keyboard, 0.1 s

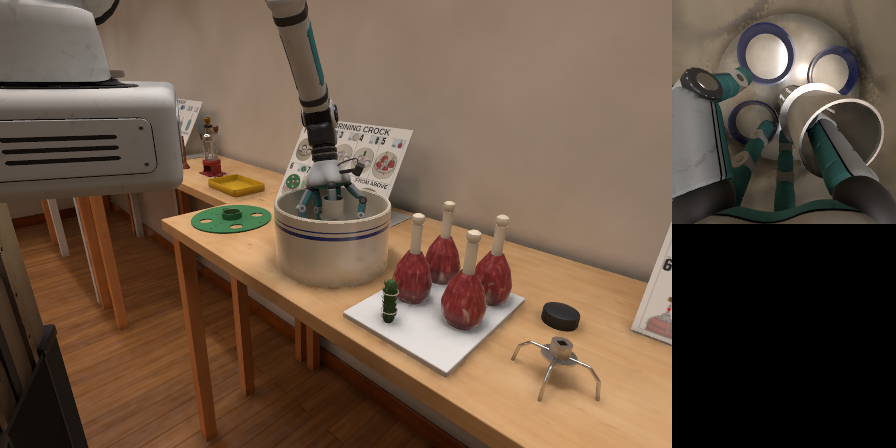R -1 332 844, 14 95 -29, -98 17 10, 88, tips 0 -65 146, 24 -5 155, 38 52 146, -13 22 156, -26 -2 155. Base. Camera 1269, 1 36 93, 100 -2 0

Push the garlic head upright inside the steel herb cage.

> a1 j1
